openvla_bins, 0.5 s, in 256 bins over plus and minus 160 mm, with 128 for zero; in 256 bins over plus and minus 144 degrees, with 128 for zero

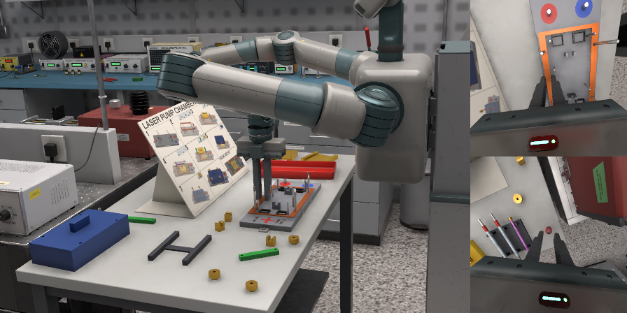R -130 -93 2194, 6 95 29, -63 -19 76, 28. L 79 110 1673, 5 96 29, 93 6 -36, 13. Base. Camera 633, -5 -95 -29

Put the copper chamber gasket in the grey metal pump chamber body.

128 128 128 128 128 128 56 128 128 128 128 128 128 14 128 128 128
